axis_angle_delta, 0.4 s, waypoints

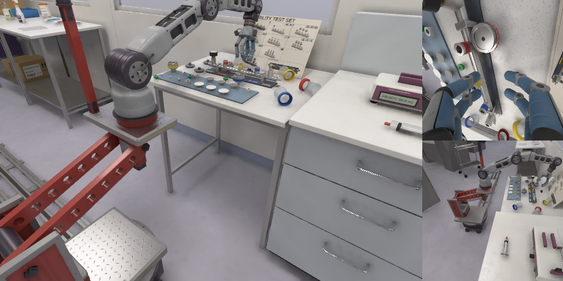R 962 -92 952, -41 -10 -91, 91 -16 -39, 41, tips 19 -29 147, 18 29 147, -18 30 147, -18 -29 147. Base. Camera -240 -769 1316, 67 50 -55, 60 -80 0

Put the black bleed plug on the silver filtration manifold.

position: 2.7 1.6 -1.2; rotation: -0.89 -0.37 0.27 36.8; gripper: 4.1; thumb: 0.0 0.0 0.0; index: 0.0 0.0 0.0; middle: 0.0 0.0 0.0; ring: 0.0 0.0 0.0
base: 0.0 0.0 0.0
